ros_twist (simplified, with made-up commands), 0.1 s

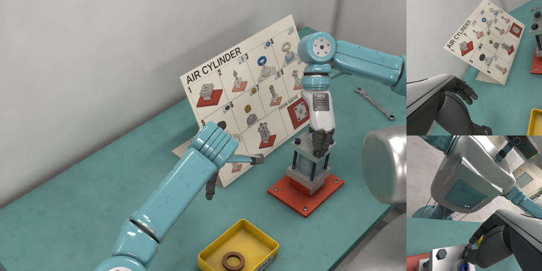R 481 -82 171, 0 1 -100, -86 52 1, 5, tips 16 33 124, 16 62 125, 6 43 74. L 525 189 172, 0 0 -100, -96 28 0, 57, tips 15 -10 124, 21 -83 126, 4 -83 125. Base. Camera -159 616 1005, 64 -40 -66, -52 -85 0

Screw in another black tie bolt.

right_twist: {linear: {x: 0.000, y: 0.000, z: 0.000}, angular: {x: 0.02, y: 0.02, z: 0.46}}
right_gripper: {position: 0.002}
right_thumb: {thumb_x: 0.000, thumb_y: 0.000, thumb_z: 0.000}
right_index: {index_x: 0.000, index_y: 0.000, index_z: 0.000}
right_middle: {middle_x: 0.000, middle_y: 0.000, middle_z: 0.000}
left_twist: {linear: {x: 0.000, y: 0.000, z: 0.000}, angular: {x: 0.00, y: 0.00, z: 0.00}}
left_gripper: {position: 0.058}
left_thumb: {thumb_x: 0.000, thumb_y: 0.000, thumb_z: 0.000}
left_index: {index_x: 0.000, index_y: 0.000, index_z: 0.000}
left_middle: {middle_x: 0.000, middle_y: 0.000, middle_z: 0.000}
cmd_vel: {linear: {x: 0.000, y: 0.000}, angular: {z: 0.00}}
